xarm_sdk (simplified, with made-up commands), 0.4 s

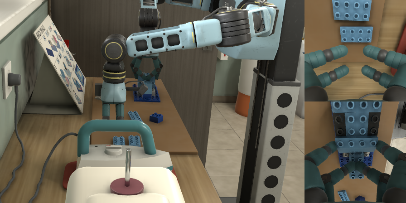R 392 -4 81, -2 -1 -100, -100 5 2, 56, tips 19 -34 130, 19 39 131, -19 5 124, -19 -5 124. L 533 443 58, 0 0 -100, 1 100 0, 20, tips 19 18 109, 19 -18 109, -19 -18 109, -19 18 109. Base. Camera 583 1559 506, -13 -94 -31, -99 12 6
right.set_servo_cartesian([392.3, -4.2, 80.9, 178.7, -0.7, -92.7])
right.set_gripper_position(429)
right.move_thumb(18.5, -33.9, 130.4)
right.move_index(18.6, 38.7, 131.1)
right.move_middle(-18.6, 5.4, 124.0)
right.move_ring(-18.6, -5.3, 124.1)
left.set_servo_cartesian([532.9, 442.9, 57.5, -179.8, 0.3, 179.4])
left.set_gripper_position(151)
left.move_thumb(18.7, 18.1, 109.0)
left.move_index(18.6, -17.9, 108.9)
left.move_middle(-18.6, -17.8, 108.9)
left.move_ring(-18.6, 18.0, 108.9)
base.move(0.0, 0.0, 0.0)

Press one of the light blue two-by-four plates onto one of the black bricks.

right.set_servo_cartesian([391.9, -3.6, 76.5, 178.8, -0.7, -92.7])
right.set_gripper_position(319)
right.move_thumb(18.5, -2.2, 120.4)
right.move_index(18.6, -10.4, 112.1)
right.move_middle(-18.6, -8.4, 116.1)
right.move_ring(-18.6, 8.5, 116.2)
left.set_servo_cartesian([532.8, 443.0, 57.5, -179.8, 0.3, 179.4])
left.set_gripper_position(154)
left.move_thumb(18.7, 18.3, 109.1)
left.move_index(18.6, -18.2, 109.0)
left.move_middle(-18.6, -18.1, 109.1)
left.move_ring(-18.6, 18.2, 109.0)
base.move(0.1, -0.1, 0.0)
